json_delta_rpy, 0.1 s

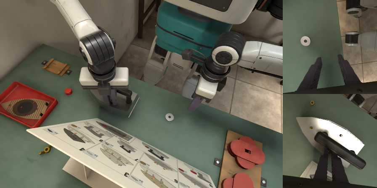R 465 -104 55, -3 -2 -100, -54 84 0, 10. L 310 148 53, 0 0 -100, -99 -13 0, 46. Base. Camera 666 118 580, -46 -24 -86, -52 85 4

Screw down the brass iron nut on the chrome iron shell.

{"right": {"position": {"x": 0.2, "y": -0.8, "z": 0.2}, "rotation": {"roll": 0.0, "pitch": 0.0, "yaw": -6.1}, "grip": 0.06}}
